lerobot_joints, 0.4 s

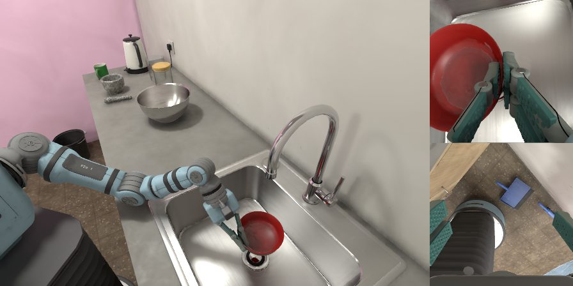R joints 70 0 45 0 -115 0, 553 -212 154, 0 0 -100, 0 -100 0, 120. L joints 55 12 67 -153 88 -51, 633 231 161, 55 -28 -79, -70 -66 -25, 3. Torso joints 257. Camera 681 -113 780, -24 75 -61, 96 28 -4
{"right_j1.pos": 69.6, "right_j2.pos": 0.0, "right_j3.pos": 45.3, "right_j4.pos": 0.0, "right_j5.pos": -115.0, "right_j6.pos": 0.0, "right_grip.pos": 100, "left_j1.pos": 54.6, "left_j2.pos": 11.6, "left_j3.pos": 66.6, "left_j4.pos": -152.8, "left_j5.pos": 88.4, "left_j6.pos": -51.4, "left_grip.pos": 3, "t1.pos": 257.1}

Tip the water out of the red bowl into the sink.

{"right_j1.pos": 69.5, "right_j2.pos": 0.0, "right_j3.pos": 45.5, "right_j4.pos": 0.0, "right_j5.pos": -115.0, "right_j6.pos": 0.0, "right_grip.pos": 100, "left_j1.pos": 54.7, "left_j2.pos": 7.4, "left_j3.pos": 75.7, "left_j4.pos": -155.2, "left_j5.pos": 97.0, "left_j6.pos": -47.4, "left_grip.pos": 0, "t1.pos": 257.1}
